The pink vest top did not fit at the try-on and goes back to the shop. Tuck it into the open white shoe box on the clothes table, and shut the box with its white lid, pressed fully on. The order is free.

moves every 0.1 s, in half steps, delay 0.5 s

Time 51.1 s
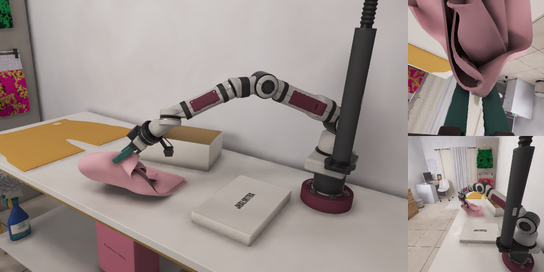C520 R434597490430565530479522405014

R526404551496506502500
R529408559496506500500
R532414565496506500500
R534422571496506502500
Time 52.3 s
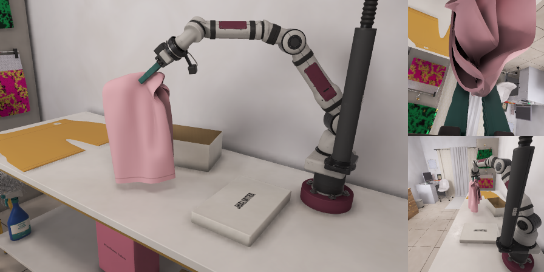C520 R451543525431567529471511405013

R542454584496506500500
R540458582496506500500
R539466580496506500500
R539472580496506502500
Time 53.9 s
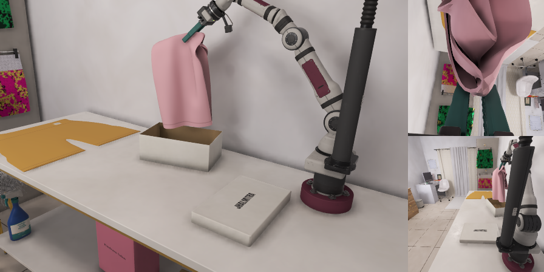C520 R480517584433568529461500408013

R500546500497498494500
R500572500497496492500
R502586500495494491500
R502592498495494489500
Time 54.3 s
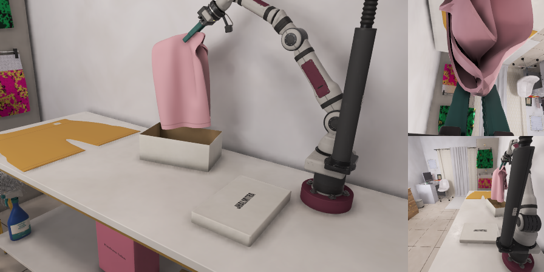C520 R481517585433568529460500408013

R502594496495494489500
R498592486495494489500
R495588478495494489500
R492580467496496486500
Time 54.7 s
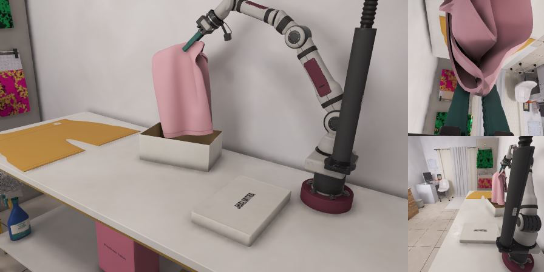C520 R480531585435572526463500407013

R489576459496498486500
R487572455495500489500
R487572455495500489500
R490576465495498489500
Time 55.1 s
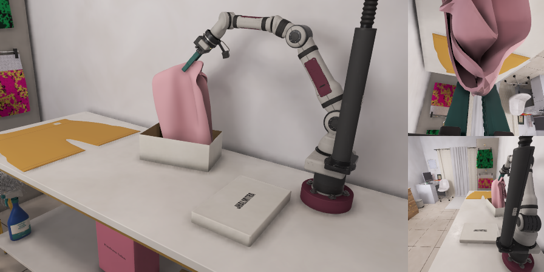C520 R480548583439577521467500406013

R493580477494498487500
R499582488494500485500
R502584498494500485500
R505584506494500487500
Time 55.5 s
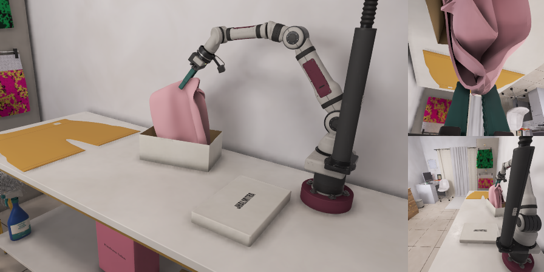C520 R477566574447583519467500406013

R506582513494500487500
R511574527494500487500
R515566541497500488500
R518556550497498492500
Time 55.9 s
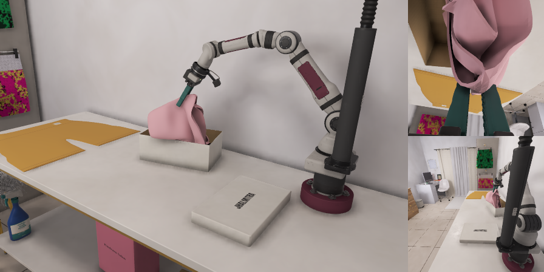C520 R476583571456588515468500405013

R521548556499500492500
R521544558499500492500
R521542558499500494500
R521540560499500494500
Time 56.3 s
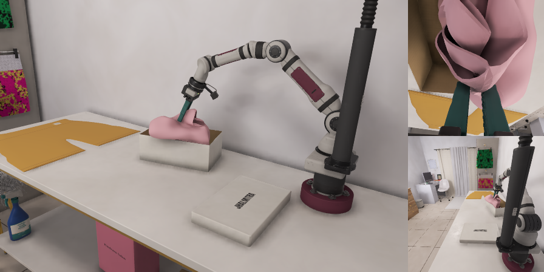C520 R478598576464593512468500405013

R521542558499500494500
R518546548499500494500
R512548537499500494500
R509548523
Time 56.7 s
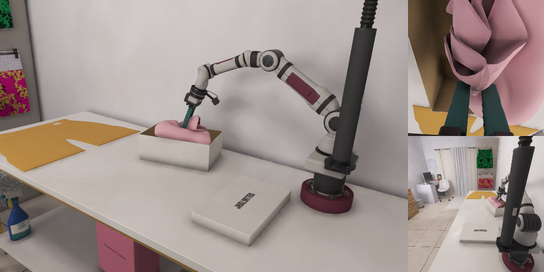C520 R482607586468594510468500405013

R506550515500500496500
R503548510500500496500
R501542508500500496519
R500528500
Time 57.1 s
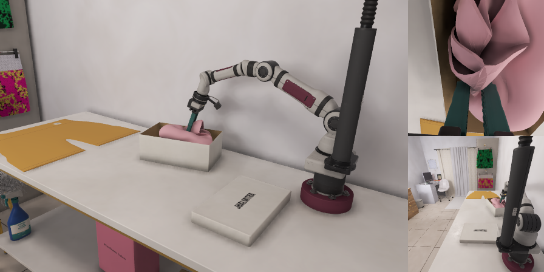C520 R486616597472596509468499405013

R499514494
R497506490
R497504492
R497504492
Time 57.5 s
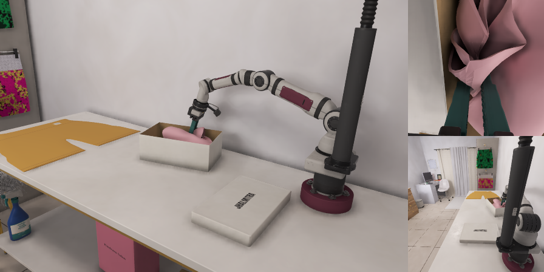C520 R487625600475596508468499405013

hold
R498502496
hold
hold
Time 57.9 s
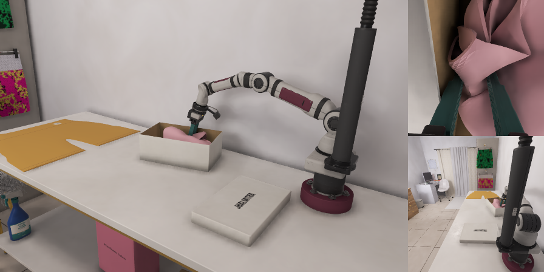C520 R487628599476597508468500405031

R500478498502500502500
R500454498
R498432496502500504500
R498420498502500504500
R500416500502500504500
R502418498502500504503
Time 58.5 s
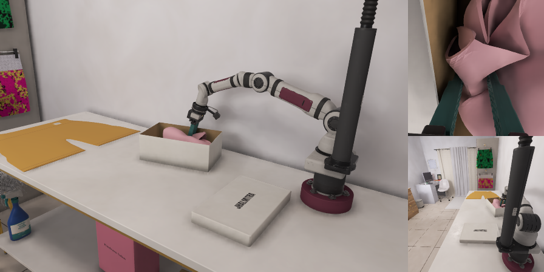C520 R487627599476597508468500405031

R506420485500502504500
R512428466500504502509
R523456437498508500500
R532484412494510499507
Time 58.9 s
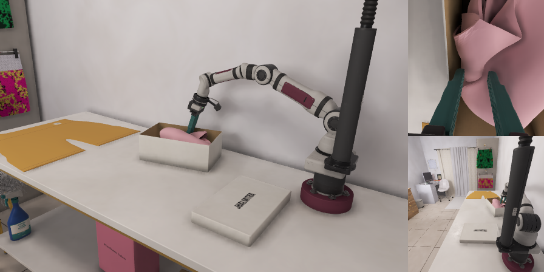C520 R486613599473596510468501405032

R538500397491512495500
R540504393491512495507
R540506393491512495500
R542506391491512495507
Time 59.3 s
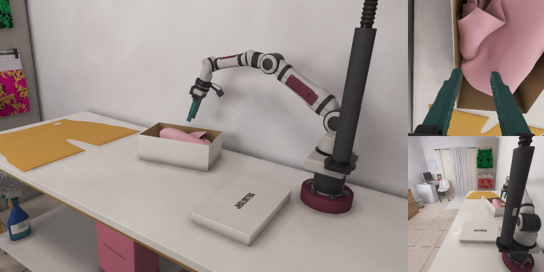C520 R488597594471595512466501406041

R542506392491512493500
R542508392491512493507
R540508393491512495500
R540508393489512495511
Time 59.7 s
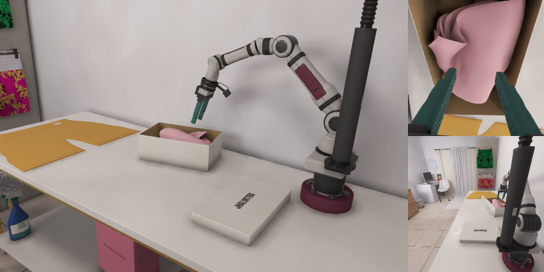C520 R496597574473596511458498409055

R540508391489512495500
R540508391489512495500
R540512393491512495500
R540516393491514495500
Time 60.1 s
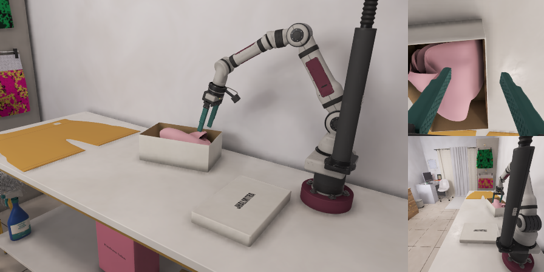C520 R504598552476597509450495413069

R538522395491512495500
R540526395489512495500
R540528395489512495500
R538528395489512495500
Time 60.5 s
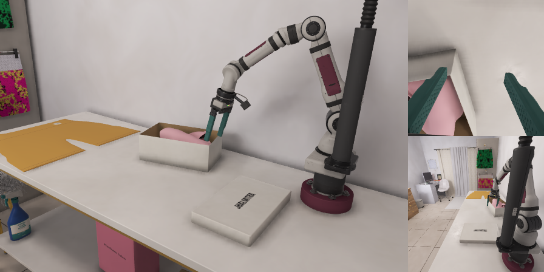C520 R512599530479598505442492419080

R538530395489512495500
R538532395489512495500
R538532395489512495500
R540530395491512495500
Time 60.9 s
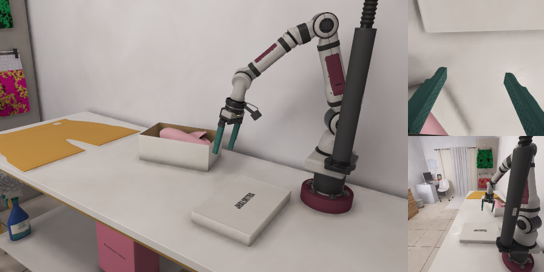C520 R520604509482598503435490425080

R540530395491512495500
R540530395489512495500
R538530395489512495500
R538532397490510497500
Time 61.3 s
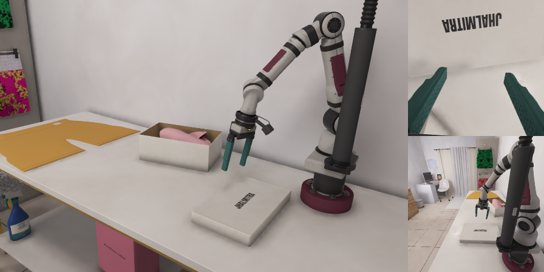C520 R527609490484599500429488431080

R536540409490510497500
R528548426492508497500
R517552454494504497500
R508548479
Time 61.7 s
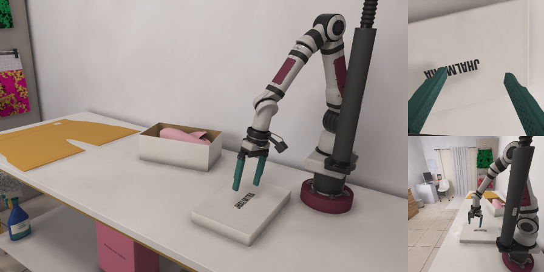C520 R536616467487599497422487439080

R503530494
hold
hold
hold
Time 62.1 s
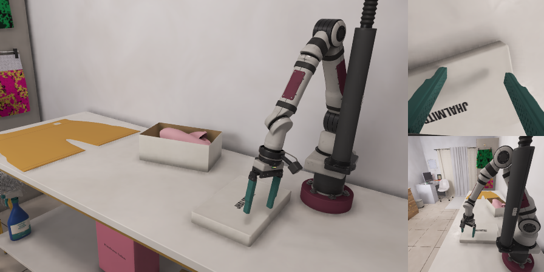C520 R542624450488599494418486444080

R498510500
R498520500500502500500
R498524500
R500520500500500500500
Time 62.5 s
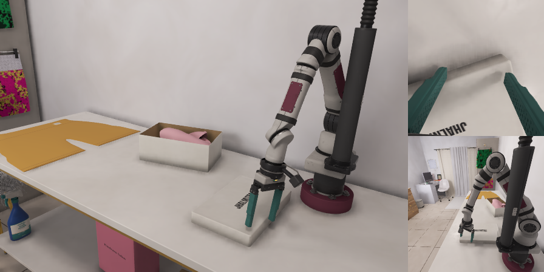C520 R543629449488599492418486445080

R498514504500496500500
R495508511500490500500
R491506523500482500500
R486506538500474500500
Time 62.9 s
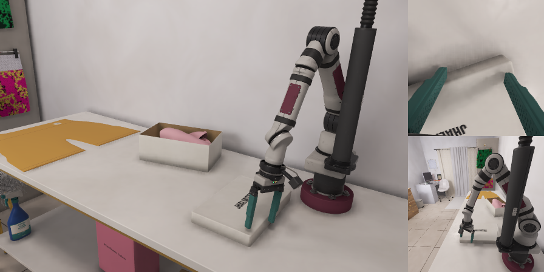C520 R543632449488599492418486445080

R479506549502468498500
R474506557502462498500
R469506560502460500500
R467506560504460500500
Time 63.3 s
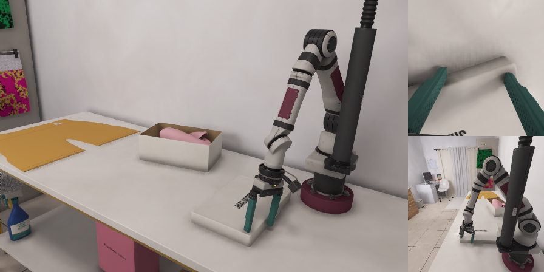C520 R542634449488599491420485442080

R460506559504460500500
R458506557504462500500
R454506552504462500500
R451506548504460500500
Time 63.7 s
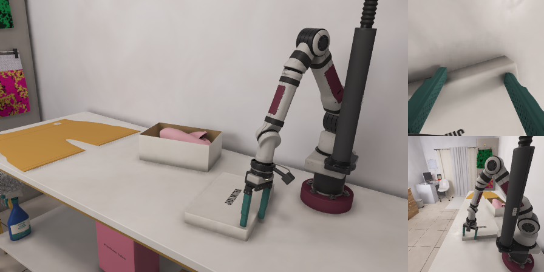C520 R538634458490599488434485426080

R447506546504460500500
R445506543504460500500
R442506537504460502500
R439506533504462502500
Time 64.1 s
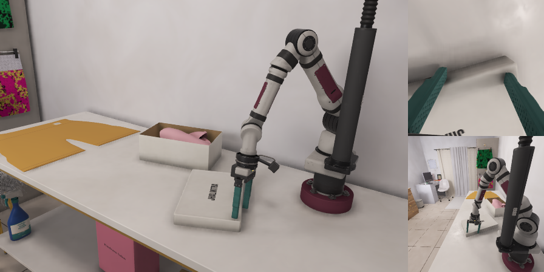C520 R529634470494599486461484409080

R437506529504462502500
R434506524504460502500
R432506518504460502500
R431504514504462504500
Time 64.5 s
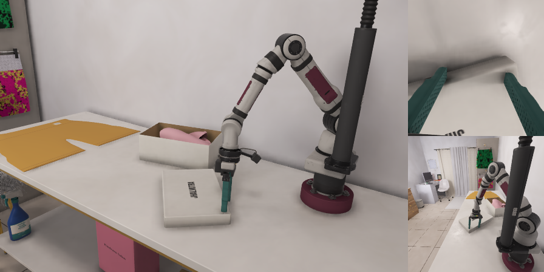C520 R518634479499599484488484402080

R431504510502462504500
R430506504502460504500
R431506498502460502500
R431506494502460504500
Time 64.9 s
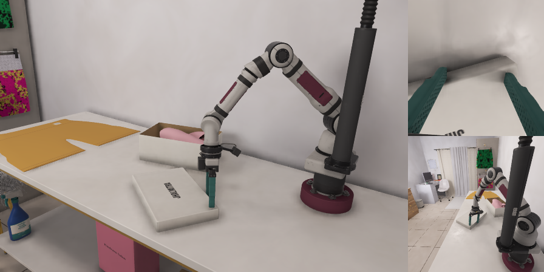C520 R505634484503599485516484403080

R432506490502460504500
R436506487502462504500
R448506488502470504500
R461506490502478504500
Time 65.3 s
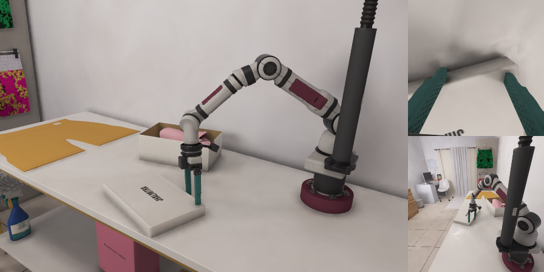C520 R491634485507599486543484411080

R475506495
hold
hold
hold
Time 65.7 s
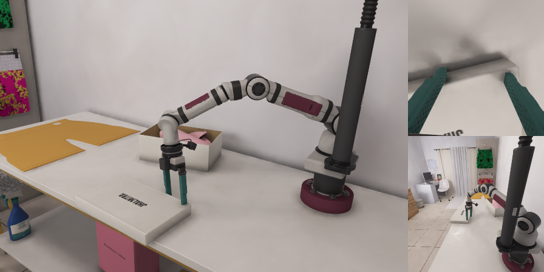C520 R479634483511599488565484426080

R498482504
R501458506502500504500
R498438498503498508500
R494434485505494511500
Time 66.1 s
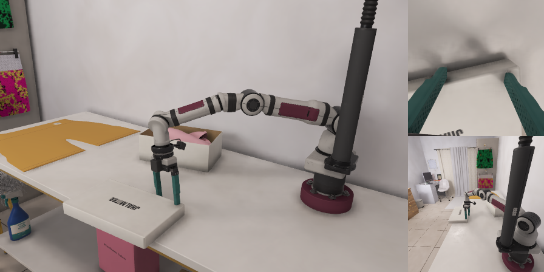C520 R475634482511599489570485430080

R485444459510490519500
R477460438515488526500
R472470429518486530500
R469470425518486530500
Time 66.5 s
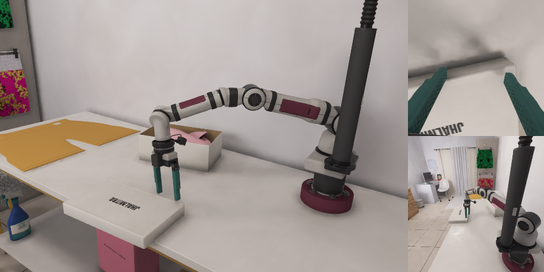C520 R475627482508599490571487431080

R469470425516486532500
R469470425516486532500
R469470425516486532500
R469472427516486532500
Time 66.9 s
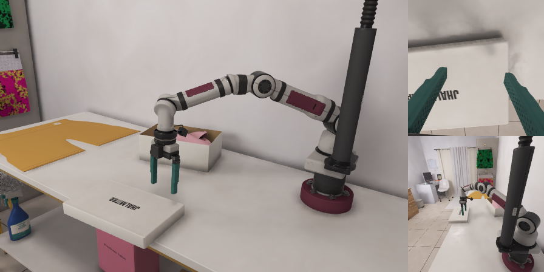C520 R471618471492600500577506436080

R472480431516486532500
R473488437516484532500
R475496442518484534500
R476504446518486534500
